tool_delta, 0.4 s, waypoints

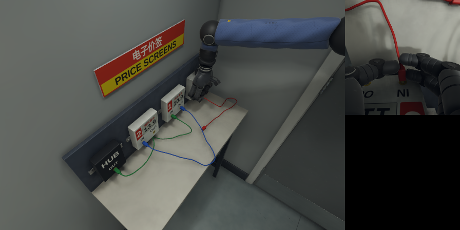R 143 706 754, -3 100 2, -70 -1 -71, 4, tips 0 -17 159, 15 4 160, -15 15 161. Camera 1597, 0 75 67, 100 0 0

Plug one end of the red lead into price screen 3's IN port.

R493502500500500501496t500515491i500489493m500485492
